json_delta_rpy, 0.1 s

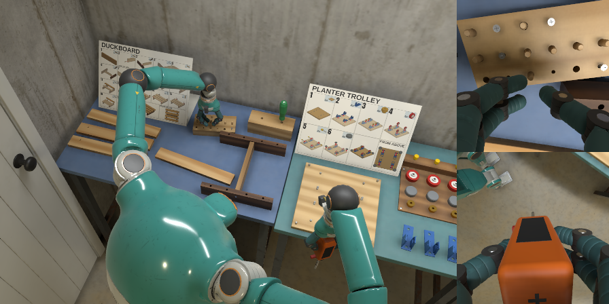R 267 -301 369, -2 0 -100, 89 -46 -2, 35, tips 0 -25 144, 12 27 146, -12 28 146. L 484 421 81, 1 0 -100, 53 -85 1, 12, tips 0 15 146, 12 -14 146, -12 -14 147. Base. Camera -256 -487 1483, 40 43 -81, 73 -69 -1

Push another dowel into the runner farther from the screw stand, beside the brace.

{"right": {"grip": 0.16}, "left": {"position": {"x": -2.0, "y": 1.4, "z": -8.2}}}
